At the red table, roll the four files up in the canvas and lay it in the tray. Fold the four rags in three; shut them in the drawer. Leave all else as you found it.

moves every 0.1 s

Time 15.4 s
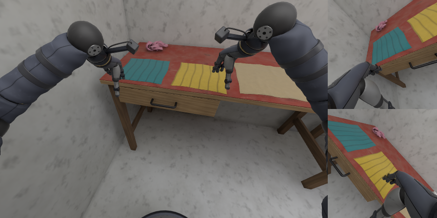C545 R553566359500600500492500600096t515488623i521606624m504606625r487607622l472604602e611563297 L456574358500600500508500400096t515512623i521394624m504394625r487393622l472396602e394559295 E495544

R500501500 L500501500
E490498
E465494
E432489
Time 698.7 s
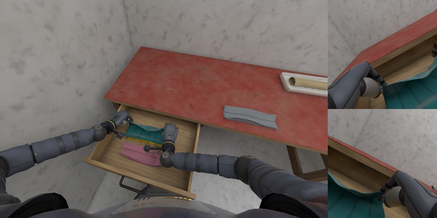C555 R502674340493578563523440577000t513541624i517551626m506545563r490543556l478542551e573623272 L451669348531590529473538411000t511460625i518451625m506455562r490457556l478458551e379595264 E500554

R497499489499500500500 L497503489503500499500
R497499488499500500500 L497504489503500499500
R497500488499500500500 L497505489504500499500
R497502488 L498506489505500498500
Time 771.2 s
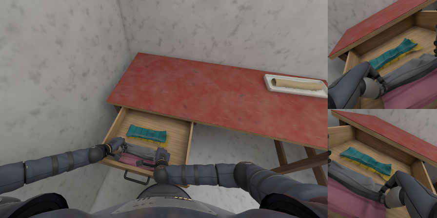C555 R488695302475597507526500597000t515538625i517552626m506545563r490543556l478542551e571625267 L442693314520598495475500403000t515461624i516447626m506455562r490457556l478458551e377596255 E500554

R503494513502500500500 L504493512
R504491517502500500500 L505490517502500499500
R506489523503500499500e505493512 L506488522503500499500
R507489526503500499500e505492514 L507487526503500499500
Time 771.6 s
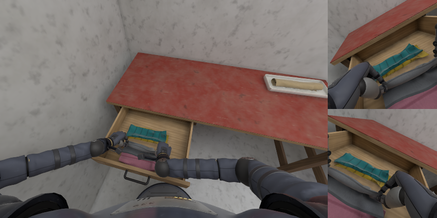C555 R490690311476597511525496597000t515538625i517552626m506545563r490543556l478542551e573623271 L444689323521598498475504403000t515461624i516447626m506455562r490457556l478458551e377595259 E500554

R507491524502500499500e505493512 L507489525503500499500
R506493521502500500500e504494509 L506492521
R504495516502500500500 L504495515501500500500
R503498510 L503496510
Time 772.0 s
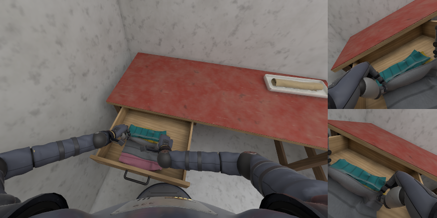C555 R492687319476596513525493597000t515538625i517552626m506545563r490543556l478542551e574621275 L447685331522598501475506403000t515461624i516447626m506455562r490457556l478458551e379595264 E500554

R502499504 L501498505501500500500
R501500501
hold
hold
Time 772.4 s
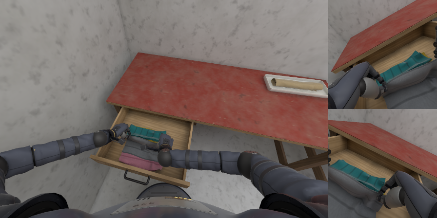C555 R493687320476596513525493596000t515538625i517552626m506545563r490543556l478542551e575620275 L447685332522598501475507404000t515461624i516447626m506455562r490457556l478458551e379595265 E500554

hold
hold
hold
hold
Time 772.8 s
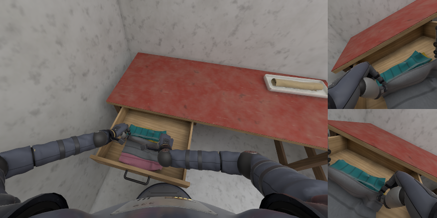C555 R493687320477596513525493596000t515538625i517552626m506545563r490543556l478542551e575620275 L447685332522598501475507404000t515461624i516447626m506455562r490457556l478458551e379595265 E500554

R499503497 L500503497
R498505493 L499505493499500500500
R497507489499500500500 L497507489
R496509485 L496510485499500500500
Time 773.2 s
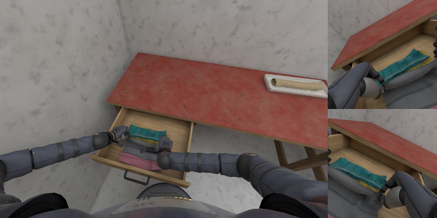C555 R492689316477596512525494597000t515538625i517552626m506545563r490543556l478542551e574621274 L446687328522598500475506403000t515461624i516447626m506455562r490457556l478458551e379595263 E500554

R495513481498500501500 L496514481498500501500
R494515478497500501500e495505492 L495517478497500501500
R494515477497500501500e494505493 L494518478497500501500
R495515479497500501500 L494519478497500501500
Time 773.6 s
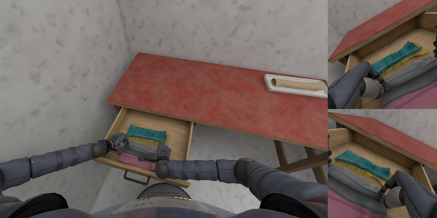C555 R489695307475597508526498597000t515538625i517552626m506545563r490543556l478542551e572624270 L444694319520598496475502403000t515461624i516447626m506455562r490457556l478458551e379597258 E500554

R495513482 L495517481
R496509485499500500500 L496513485499500500500e500504493
R497506488499500500500 L497509489
R499505492 L498507492
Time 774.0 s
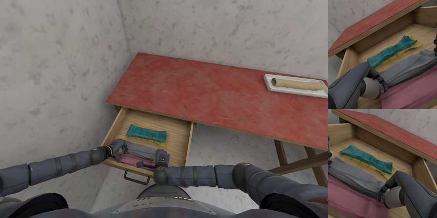C555 R488698301475597507526500597000t515538625i517552626m506545563r490543556l478542551e570626266 L442698313520598495475500403000t515461624i516447626m506455562r490457556l478458551e379599254 E500554

hold
R500501499
hold
hold
R500501499499500500500 L500501499499500500500
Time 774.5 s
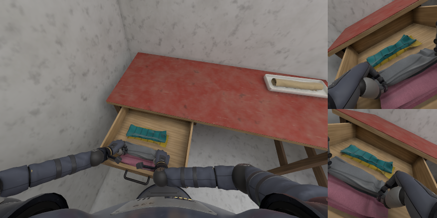C555 R488698300475597506526500597000t515538625i517552626m506545563r490543556l478542551e570626266 L442699312520598495475500403000t515461624i516447626m506455562r490457556l478458551e379599253 E500554

R500502498498500500500 L500502498497500501500
R499502498496500501500 L499502497496500501500
R499502497495500502500 L499502497495500501500
R499502496495500502500 L499503496495500501500
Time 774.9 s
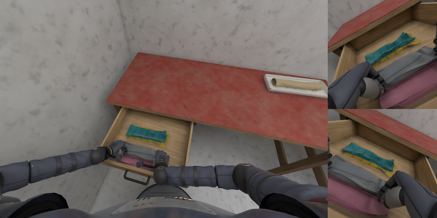C555 R487699299473596501526506596000t515538625i517552626m506545563r490543556l478542551e570626266 L442700311519598489475494403000t515460624i516447626m506455562r490457556l478458551e378598257 E500554

R499502496495500501500 L499503496495500502500
R499502497496500501500 L499502497496500502500
R499501498497500501500 L500501498497500501500
hold
